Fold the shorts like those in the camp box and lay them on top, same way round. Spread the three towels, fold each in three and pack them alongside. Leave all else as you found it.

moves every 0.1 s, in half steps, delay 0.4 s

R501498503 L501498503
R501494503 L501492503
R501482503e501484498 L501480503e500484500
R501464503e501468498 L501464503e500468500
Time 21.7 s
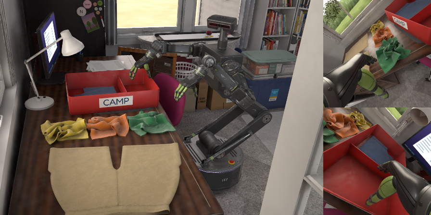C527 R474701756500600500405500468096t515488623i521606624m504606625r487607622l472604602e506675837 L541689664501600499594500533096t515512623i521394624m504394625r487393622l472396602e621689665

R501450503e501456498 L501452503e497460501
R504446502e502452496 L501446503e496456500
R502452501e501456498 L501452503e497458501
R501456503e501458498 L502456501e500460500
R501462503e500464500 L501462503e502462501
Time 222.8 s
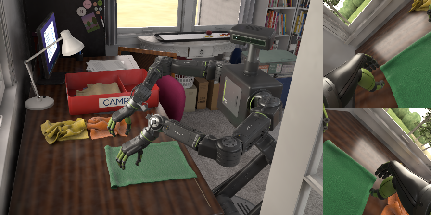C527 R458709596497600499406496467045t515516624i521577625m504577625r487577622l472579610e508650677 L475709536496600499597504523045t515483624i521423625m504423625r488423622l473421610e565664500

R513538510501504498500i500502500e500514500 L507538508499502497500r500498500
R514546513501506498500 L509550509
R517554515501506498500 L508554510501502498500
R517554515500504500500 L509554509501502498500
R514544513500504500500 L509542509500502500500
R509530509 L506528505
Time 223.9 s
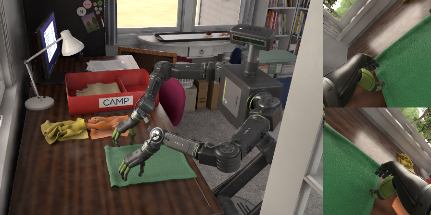C527 R463727600498600500404498473050t515515624i521579625m504580625r487580622l472582610e509659679 L477727539498600499598502520049t515485624i521421625m504421625r488420622l473418610e565672501

hold
R500498500 L500498500
hold
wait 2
R502508501 L502508501
R502518501 L502518501
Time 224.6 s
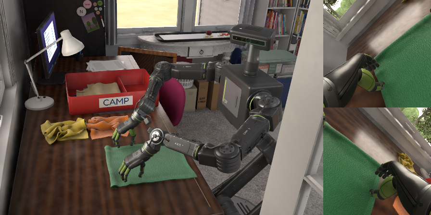C527 R463727600498600500404498473050t515515624i521579625m504580625r487580622l472582610e509659679 L477727539498600499598502520049t515485624i521421625m504421625r488420622l473418610e565672501

R502524501 L502522501
R502520501e500504496 L502520501
R502512501e500504496
Re500504496
L502506501
Lm500499500
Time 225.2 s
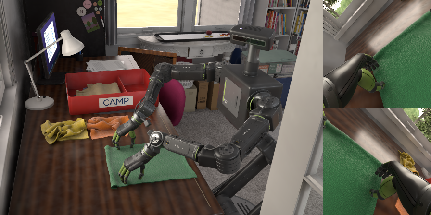C527 R463731600498600500404498473050t515515624i521579625m504580625r487580622l472582610e509661678 L477731539498600499598502520049t515485624i521421625m504421625r488420622l473418610e566674502

Rt500505500i500495500m500495500r500495500l500496500 Lt500495500i500505500m500504500r500505500l500503500
Lt501494500i500503500m500501500r500506500l500506500
R501504503t500501500i500500501m501500500r500494500l500495500 Lt501488499i500505500m500502500
Rt501508499i500498500m500499500r500496500l500495500 Lt501482498i500507499m500503500r500504500l500505500
Rt501514498i500494499m500498499r500496500 Li500508499m500504500
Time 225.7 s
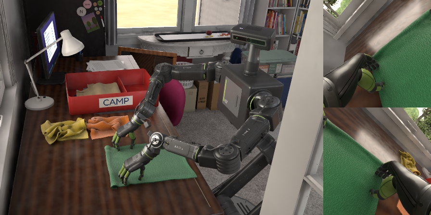C527 R463731600498600499404498473050t515514624i521579625m504579625r487580622l472582610e509661678 L477731540498600499598502520050t515486624i521421625m504421625r488420622l473418610e565674502

Rt501518497i500492498m500496499 Lt501488498i500508499m500505500r500504500l500504500
Rt501515497i500492498m500495499r500498500l501497500 L503504499t501496499m500505500r500505500l500505500
Rt500506499i500496500m500496500r500497500l501496500 Lt500501500i500502500r500506500l500506500
Rt500499501r500496500l500496500 Lt500503501r500505500
Rt499495502i500500501m500499501l500497500 Lt499504502l500503500
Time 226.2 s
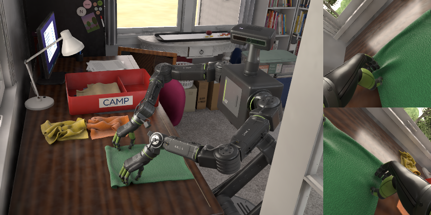C527 R463732600498600499404498473031t516527623i521571625m504574624r487572622l472574610e509661678 L477731539498600499598503520024t516468622i521431625m504427625r488428622l473426610e565674502

Rt500498501i500499500m500498501r500497500l500497500 Lt500502501m500501500
Rt500505499i500495499m500496500r500497500l500497500 Lt500500501i500502500m500502500r500501500l500502500
Rt500507498i500494499 Lt500498500i500503500m500503500r500502500
Rt501508498i500494499m500496499r500498500l500498500 Lt500493498i500506499m500504500
Rt501507498i500495499m500497499r500498500l500498500 Lt501490497i500507499m500504500r500502500l500502500
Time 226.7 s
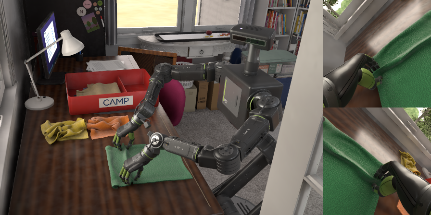C527 R463732600498600499404498473023t516531623i521568625m504571624r487567622l472570610e509662678 L477731539497600499598503520022t516468623i521432624m504430624r488435622l473432610e565674502

Rm500497500r500498500l500497500 Lm500504500r500502500
Rt500504499r500498500 Lt501494498i500504499r500502500l500503500
Ri499497500m500498501r500498500 Lt500496499i499504499m500503500r500502500
Rt500503500m500498500r500498500l500498500 Lt500496499r500502500l500502500
Ri500496500m500498500r500498500
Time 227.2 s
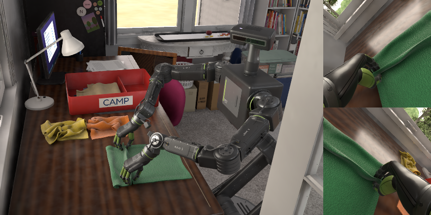C527 R463732600498600500404498473008t517540620i521561623m504565623r487563622l472565610e509662678 L477732539497600499598503520008t516460621i521438624m504435624r488437622l472435610e565674502

Rt500504499i500496499m500498500r500498500l500498500 Lt500496499i500504499m500502500r500502500l500502500
Rt500505499i500495499m500497500r500498500l500498500 Li500505499
R502502501r500498500l500498500 Lt500495499
Lm500502500r500501500l500501500
R504500502t500506498i500494499m500498500r500498500l500498500 Li500506499
R504494502 L504496500t500494498m500503499r500501500l500501500
R504486502m500498500r500498500 L506488501r500502500l500502500
R505472503t500507498i499493498m500497500r500498500l501498500 L508474502t501493498i500507498
R507456503 L508458502m500503500
